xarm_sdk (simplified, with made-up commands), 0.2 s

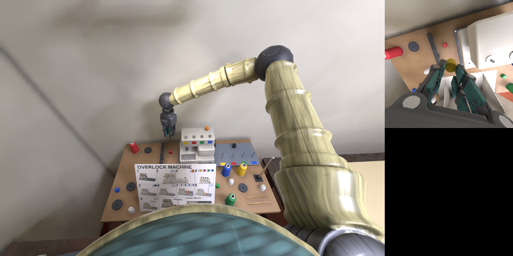R 740 -13 262, -7 7 -99, -65 -76 -1, 24. Base. Head -13 46. Camera 129 -18 923, 68 -16 -72, -22 -97 0
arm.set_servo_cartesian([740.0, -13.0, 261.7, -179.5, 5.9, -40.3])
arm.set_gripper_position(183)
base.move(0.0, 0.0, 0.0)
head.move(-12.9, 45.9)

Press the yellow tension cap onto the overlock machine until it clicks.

arm.set_servo_cartesian([731.5, -38.1, 278.4, -180.0, 5.7, -31.4])
arm.set_gripper_position(88)
